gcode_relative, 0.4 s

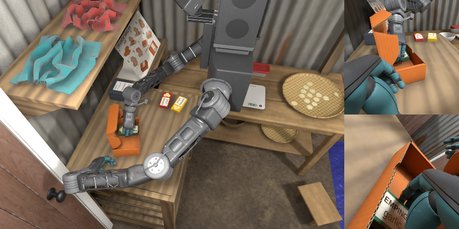R 473 183 40, 24 -2 -97, -17 98 -6, 51, tips 14 9 125, 21 75 126, 4 76 126, -13 73 121. L 464 460 114, -48 -17 -86, -21 97 -8, 52, tips 15 -13 124, 21 -80 125, 4 -81 125, -13 -81 121. Base. Camera 73 895 1216, 13 -59 -80, -98 -19 -2

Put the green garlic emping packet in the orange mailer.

T1 G91 G1 X1.9 Y0.5 Z-4.6 A0.0 B0.0 C0.0 S36.1
T1 M100 (thumb) 0.0 -8.7 0.2
T1 M100 (index) 0.4 4.5 0.5
T1 M100 (middle) -0.1 2.3 0.0
T2 G91 G1 X0.0 Y0.0 Z0.0 A0.0 B0.0 C0.0 S51.9
